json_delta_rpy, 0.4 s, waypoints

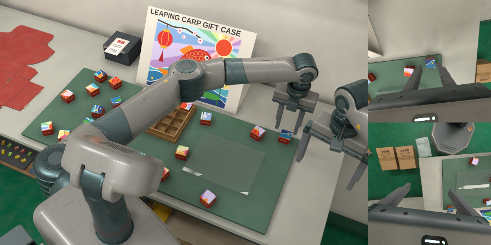R 579 -162 1051, 0 0 -100, -12 99 0, 128. L 770 58 879, -1 0 -100, 35 -94 -1, 50. Base. Camera -91 -339 1921, 46 47 -75, 71 -70 -1

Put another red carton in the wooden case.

{"right": {"position": {"x": 0.1, "y": 0.4, "z": 0.0}, "rotation": {"roll": -0.1, "pitch": 0.0, "yaw": 0.0}}, "left": {"position": {"x": 3.4, "y": -1.8, "z": -20.4}, "rotation": {"roll": -0.1, "pitch": -0.4, "yaw": 0.5}}, "base": {"forward": 0.1, "left": -0.2, "turn_left": 0.0}}
